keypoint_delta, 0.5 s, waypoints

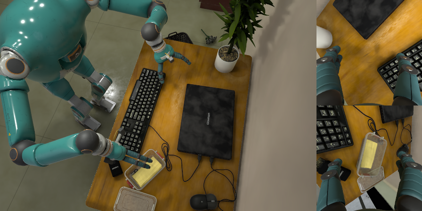R -110 921 211, 52 86 -3, 78 -49 -39, 126, tips 0 -75 146, 12 74 147, -12 74 147. L 60 938 616, 45 87 -21, -80 28 -54, 126, tips 0 75 146, 12 -74 147, -12 -74 147. Camera 1037, -1 91 42, 100 2 0

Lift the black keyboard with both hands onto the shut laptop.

R502520502500500500500500500 L467488564469514541503494443t500500500m500500500
